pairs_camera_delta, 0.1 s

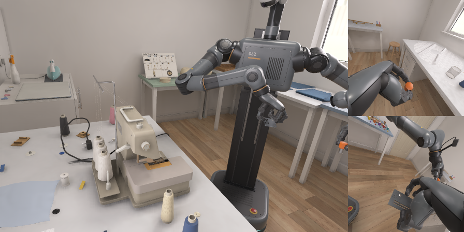R 414 29 963, -6 92 39, 91 21 -36, 23, tips 18 19 108, 26 73 109, 6 45 64, -14 43 56. L 578 98 756, -75 65 10, -34 -51 79, 6, tips 17 -31 123, 25 -62 124, 6 -45 64, -14 -43 56. Base. Camera 1312, 6 -92 -38

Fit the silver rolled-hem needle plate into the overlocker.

R: position x=-1 y=+0 z=+0 rotation rx=+0.0 ry=+0.0 rz=-0.1 grip=-15 thumb thumb_x=+1 thumb_y=+10 thumb_z=-3 index index_x=-1 index_y=-10 index_z=-4 middle middle_x=+0 middle_y=+0 middle_z=+0 ring ring_x=+0 ring_y=+0 ring_z=+0 | L: position x=-2 y=+0 z=-1 rotation rx=+0.0 ry=+0.0 rz=-0.1 grip=-6 thumb thumb_x=+3 thumb_y=-12 thumb_z=-3 index index_x=-1 index_y=+12 index_z=-4 middle middle_x=+0 middle_y=+0 middle_z=+0 ring ring_x=+0 ring_y=+0 ring_z=+0 | base forward=+7 left=+0 turn_left=-1.2
